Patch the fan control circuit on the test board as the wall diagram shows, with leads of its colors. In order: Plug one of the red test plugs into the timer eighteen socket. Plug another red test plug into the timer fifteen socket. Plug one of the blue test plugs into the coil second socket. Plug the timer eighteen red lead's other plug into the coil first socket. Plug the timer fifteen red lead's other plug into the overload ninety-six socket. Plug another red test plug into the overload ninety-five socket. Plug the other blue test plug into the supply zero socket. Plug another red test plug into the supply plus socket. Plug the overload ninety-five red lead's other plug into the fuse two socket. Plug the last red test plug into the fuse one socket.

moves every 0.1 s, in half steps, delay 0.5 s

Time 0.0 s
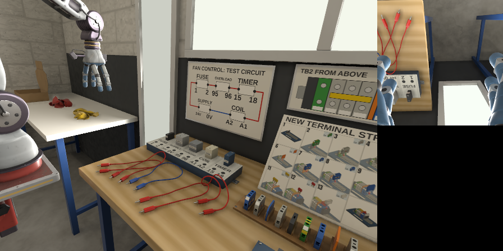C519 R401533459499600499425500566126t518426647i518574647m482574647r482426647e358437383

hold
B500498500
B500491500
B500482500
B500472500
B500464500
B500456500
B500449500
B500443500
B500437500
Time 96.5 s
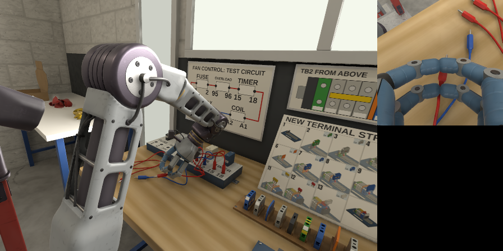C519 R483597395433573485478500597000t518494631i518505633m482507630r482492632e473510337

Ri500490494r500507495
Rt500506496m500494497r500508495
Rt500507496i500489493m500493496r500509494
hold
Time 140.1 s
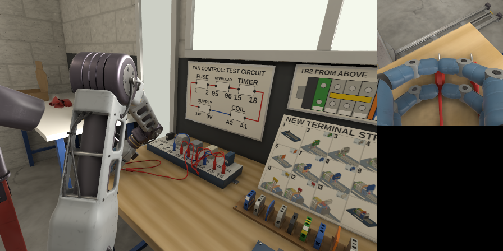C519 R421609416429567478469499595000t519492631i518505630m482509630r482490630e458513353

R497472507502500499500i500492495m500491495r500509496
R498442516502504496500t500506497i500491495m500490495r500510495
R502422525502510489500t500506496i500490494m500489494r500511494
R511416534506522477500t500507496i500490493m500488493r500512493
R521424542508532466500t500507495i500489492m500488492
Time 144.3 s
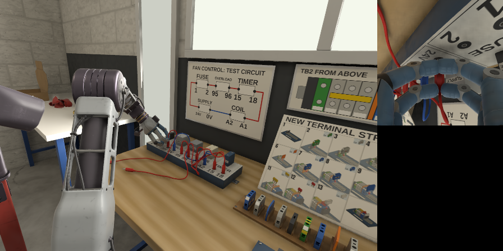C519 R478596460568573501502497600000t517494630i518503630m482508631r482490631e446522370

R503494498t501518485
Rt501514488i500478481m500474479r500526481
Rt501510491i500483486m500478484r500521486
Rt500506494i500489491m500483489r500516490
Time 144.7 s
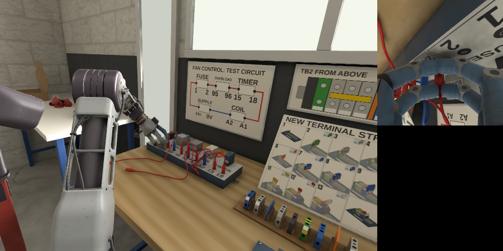C519 R478598460569572501502497600000t517494630i518503630m482508630r482490629e446523371

Rt500503496i500493494m500487492r500512493
R504496499t500497498i500501497m500494494r500506495
R502494499t500486501i500516501m500508498r500493499
R493488497t500478503i500527503m500517499r500484500
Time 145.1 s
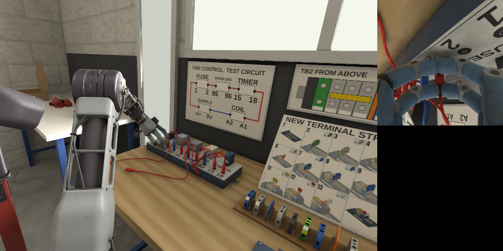C519 R478598460568573501502497600000t518493629i518503629m482508631r482491631e446523370

R483480492499500503500m500519501r500482501
R464470478499502510500t500491502i500514501m500513501r500488501
R451462463501502519500i500504500m500505500
R450460447500504536500t500501500
R455464436501506552500t500502499i500499500
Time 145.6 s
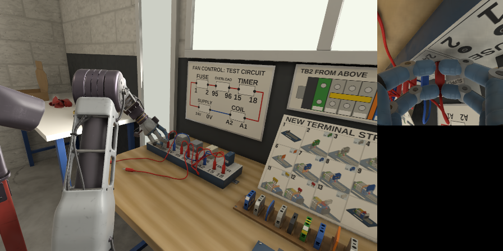C519 R478597460568573500502497600011t518484629i518511628m482511629r482489629e446523370

R466470434502508561500
R473476434503508563500i500499500
R481484436503508563500t500501500i500499500
R486490435503508563500
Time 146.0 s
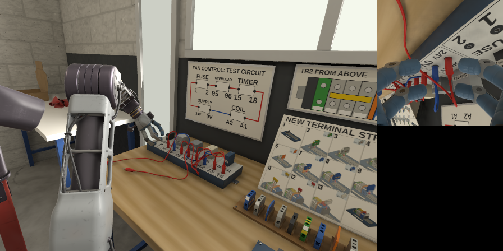C519 R469591454561579500503497600043t518470632i518529631m482526630r482474630e445520365

R491496439504508564500i500499500
R496500440506506563500t500501500i500499500
R501506444506506563500
R505512446508508562500
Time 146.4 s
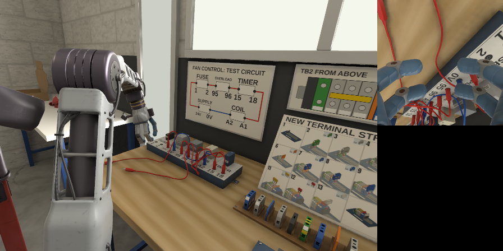C519 R461586441524597500509498600040t518472631i518528631m482526630r482474630e451512350

R507520450509508564500
R508528454511506563500
R509538463511506555500
R508544473508506545500
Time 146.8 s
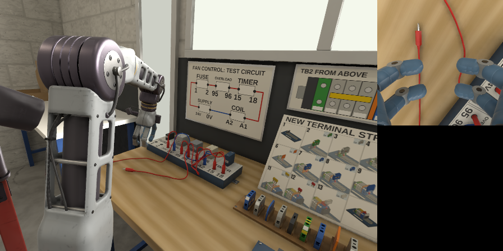C519 R458585428479598504514499599038t518473631i518527631m482526630r482474630e457507335

R506542484504502528500
R503536493
R501518497
hold
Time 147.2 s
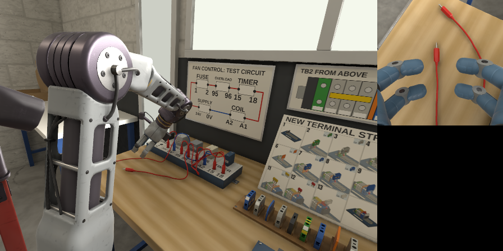C519 R458589418439579512520500598037t518473631i518527631m482526630r482474630e461506329

hold
hold
R488510503t500501500i500498500m500499500r500502500
R477522508t500505500i500495500m500495500r500505500
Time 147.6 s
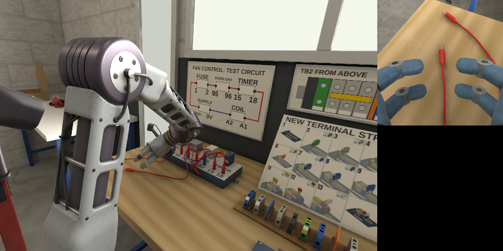C519 R458596416427567516521500598037t518473631i518527631m482526630r482474630e465507333

R460534512500498500500i500495500
R452540515i500495500m500495500r500505500
R452540515t500502500i500495500m500495500r500505500
R460538512t500502500i500495500m500495500r500505500
R474528508t500503500i500495500m500495500r500505500
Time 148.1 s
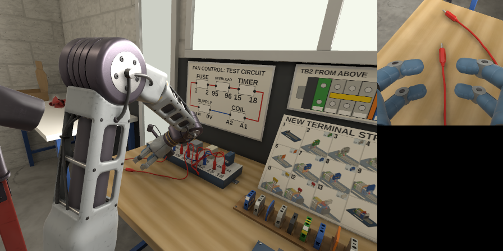C519 R458597416427567516521500598037t518474631i518527631m482526630r482474630e466508334

R488520503502498499500t500504500i500495500m500495500r500505500
R496510501t500504500i500495500m500495500r500505500
R498504501500500500500t500504500i500495500m500495501r500505501
Rt500504500i500495500m500496501r500504501
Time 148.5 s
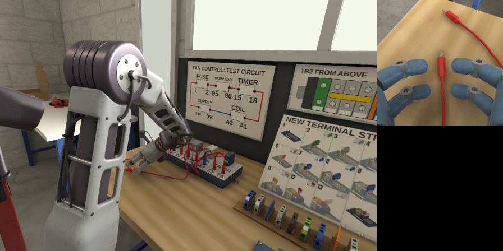C519 R450604418427567515520500598027t518478631i518521631m482521630r482479630e465509338

Rt500504500i500495500m500496501r500504501
Rt500504499i500495500m500495500r500505500
Rt500504499i500495500m500495500
Rt500504500i500495500m500501500r500499500
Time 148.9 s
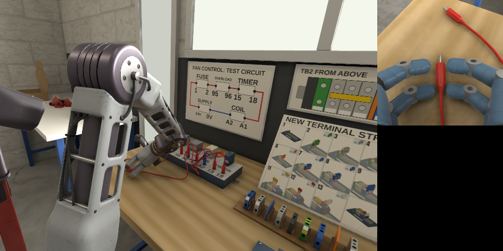C519 R445609420427567515519500598016t518483631i518515631m482515630r482485630e465509340

Rt500504500m500501500r500499500
Rt500504500
Rt500505500
Rt500500499i500497498m500499500r500501500
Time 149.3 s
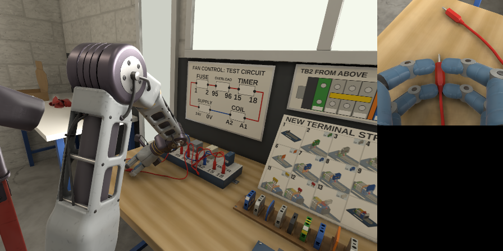C519 R445609420427567515520500598005t518488631i518509631m482510631r482490630e465509340

Rt500501498i500495497m500497499r500503499
Ri500494497m500496499
Rt500502499
Rr500503499
Rt500504498i500494497m500495498r500505498
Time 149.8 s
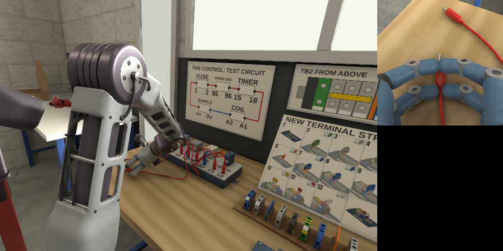C519 R445609420427567515520500598000t518492631i518505631m482510630r482490630e465509341

R500502500
R500490500i500494496m500495498r500505498
R499470503500500500500i500493496m500494498r500506498
R496440508499498496500t500505497i500492495m500493496r500507496
R488420515498498487500r500508496
R480412528494498470500t500506496i500491494m500492495
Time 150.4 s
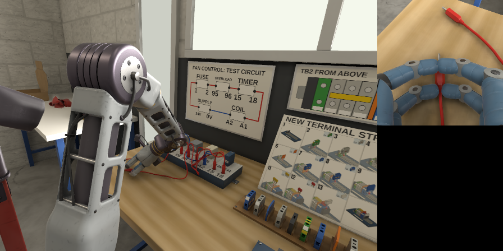C519 R445609420427567515520500598000t518492631i518504631m482509630r482490630e465509341

R476414540492502455500i500490494m500491495r500509495
R476430550489510447500t500507496i500489493m500490494r500510494
R479450552488516446500m500489494r500511494
R487466557487520444500t500508495i500488492m500489493r500512493
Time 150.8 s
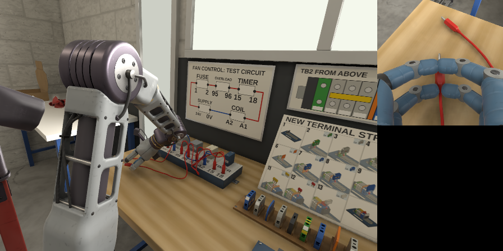C519 R445601421429569514519500598000t518492630i518504631m482509630r482491630e463508337

R493476558486518442500i500487491m500488492
R503486558483512442500t500509495i500486491m500487492r500513492
R512492557483502442500t500509494i500486490m500486491r500514491
R522498555483490442500t500510494i500485490m500485491r500515491
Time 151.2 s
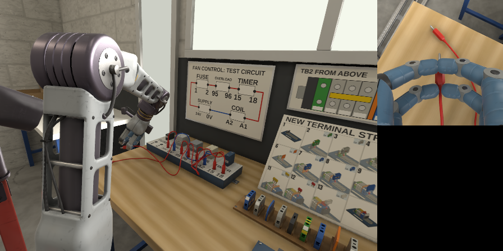C519 R441586429455589510523500597000t518492630i518503631m482509630r482491630e457507332

R529502550486480442500t500510493i500484489m500485490r500516490
R536508550488474446500t501511493i500483488m500484489
R545512549492470448500m500483489r500517489
R557522556492472448500t500512492i500482487m500482488r500518488
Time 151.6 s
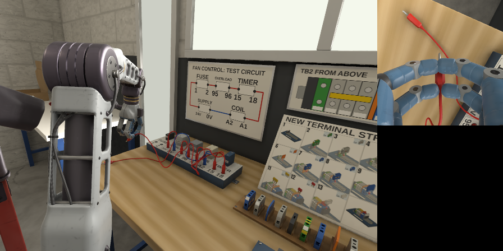C519 R442581441496600502532500595000t518493630i518504631m482509630r482491630e452509343

R564528560496476450500i500481486
R568536558498486458500t500513491i500480485m500481487r500519487
R563534552501492468500m500480486r500520486
R549530537499496481500t500514490i500479483m500479485
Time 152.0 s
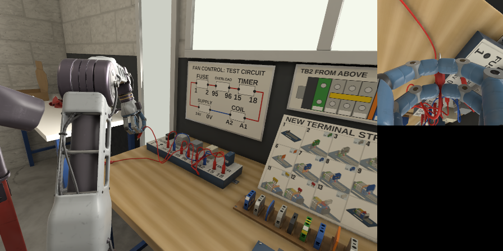C519 R450582451535594495518499598000t518493630i518504631m482509630r482491630e445517360

R530518523i500478483r500521485
R514508510t500515489i500478482m500478484r500522484
R505504504i500477481m500477483
Ri500476481r500523483
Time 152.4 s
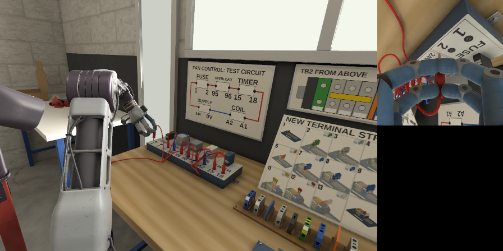C519 R463587463563578499504499600000t518493630i518504631m482509630r482491630e442524371

R500500500t500516488i500476480m500476482r500524482
Ri500475479m500476481
R500500500t500517487m500475480r500525481
R500506500501500497500i500474478m500474480r500526480
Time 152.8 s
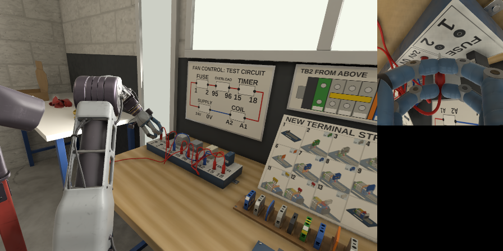C519 R469590468567574499502499600000t518493630i518504631m482509630r482491630e443527376

R500510500500500493500t500518486i500473477m500474479r500526479
R500514500i500473476m500473478r500527478
R500516500t500519485i500472475m500472477
R500518500r500528477
R500520500t500520484i500471474m500471476r500529476
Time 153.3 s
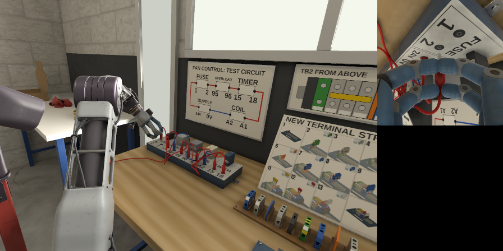C519 R469590468567574499502499600000t519493630i518504631m482509630r482491630e443527376

R500522500i500471473m500471475
R502524499
R504524499
R504528499
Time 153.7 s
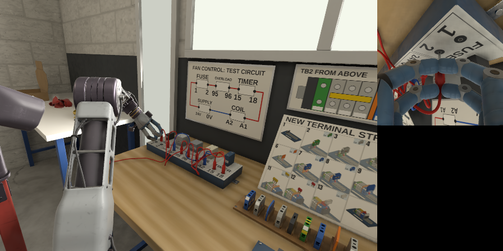C519 R469593468570572499502499600000t519493630i518504631m482509631r482491630e442528377

Rm500471476
hold
R503506501m500471477
R500496500
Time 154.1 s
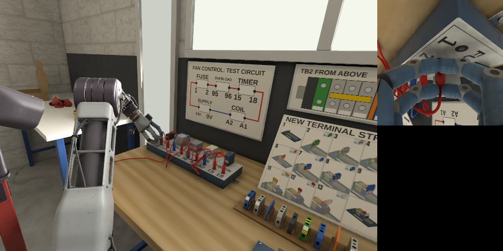C519 R469597468570572500502499600000t519493631i518504631m482509630r482491630e442529378

R502494499t500517487i500474478m500475481r500525482
Rt500513490i500479484m500480486r500520486
Rt499509493i500485489m500485490r500515491
Rt499504496i500491494m500490495r500509495
Rt500501498i500495496m500494497r500506497
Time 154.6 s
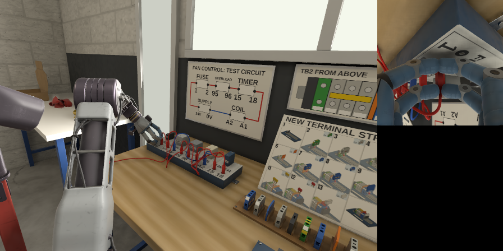C519 R469598468570571500502499600000t519493631i518504631m482509630r482491630e441529378

R502496499t500496499i500503498m500499498r500500498
R499496498t500486501i500516500m500510499r500490499
R490490499t500480501i500525501m500517500r500483501
R478484496501500502500m500516501r500484501
R460476486501496512500i500512500
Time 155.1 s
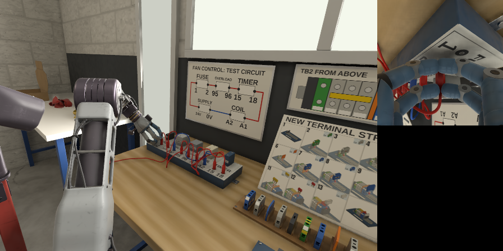C519 R469597468570572499502499600000t518492630i518503631m482509631r482491631e442529378

R446472476501492526500t500498500
R440472468499486542500t500501500r500498500
R442476464495482554500
R447480461494480559500i500499500
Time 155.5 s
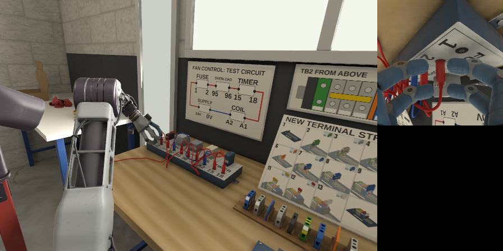C519 R468596467570572499502499600029t518476631i518521631m482520631r482481631e441529378

R453486462492480560500
R457490461491480562500
R460496462488478561500t500501500i500499500
R463498462485478560500
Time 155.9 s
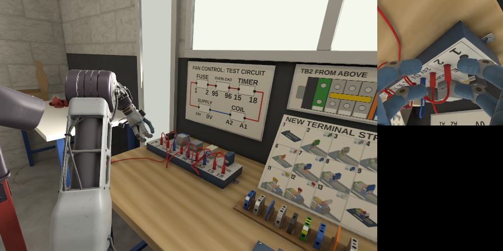C519 R456591462553585504495499600040t518472631i518528631m482526631r482474630e441523370

R467500462482480560500
R470504462481480561500
R471508464478478560500
R475516466477478559500
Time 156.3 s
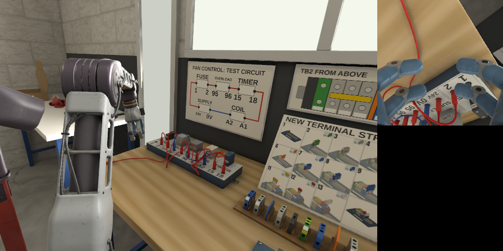C519 R445589454512599503481499598039t518473631i518527631m482526631r482474630e447516360

R477522469474480555500
R482530473474482551500
R487534480477484544500
R494532487486488529500
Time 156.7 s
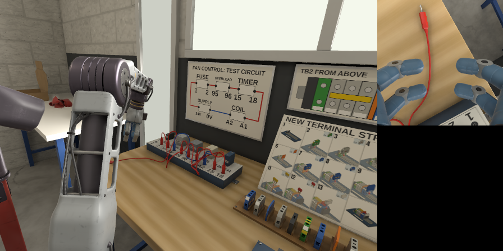C519 R437589447476597492468500595037t518473631i518527631m482526631r482474630e453515358

R496528493493494512500
R498516497
R500506500498500501500
hold
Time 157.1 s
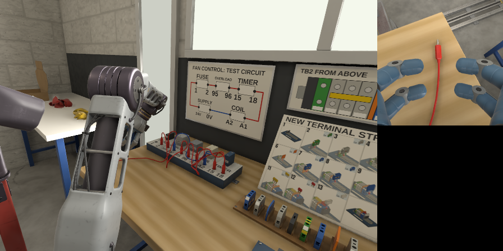C519 R431593439441575469454500589037t518473631i518527631m482526631r482474630e459520367

hold
R492510496t500502500i500498500m500498500r500502500
R482522491t500505500i500495500m500495500r500505500
R467532483500502500500m500495500
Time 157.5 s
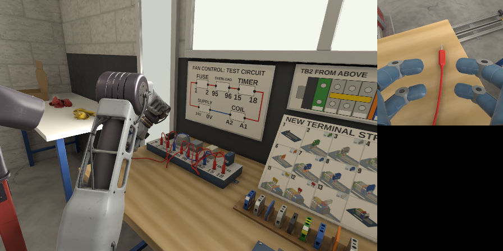C519 R430597438436567463450500587037t518473631i518527631m482526631r482474630e460524372

R458538480t500504500i500495500m500495500r500505500
R461538481500502500500i500495500m500495500r500505500
R468536485500502500500t500502500i500495500m500495500r500505500
R481526489t500503500i500495500m500495500r500505500
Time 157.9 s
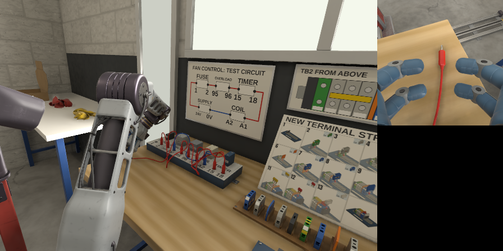C519 R429598437436567463450500587035t518474631i518526631m482525631r482475630e460524372

R488518493t500504500i500495500m500495500r500505500
Rt500504499i500495500m500495499r500505500
Rt500504499i500495500m500495500r500505500
R500504500t500504499i500495500m500495500r500505500
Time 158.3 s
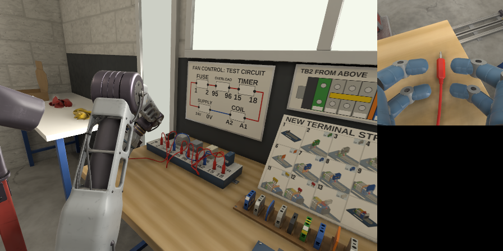C519 R422606434435567464451500587024t518479631i518520631m482519631r482481630e458523371

Rt500504500i500495500m500496500
Rt500504500i500495500m500495500r500504500
Rt500504501i500495500r500504501
Rt500504500i500495500m500501500r500499500
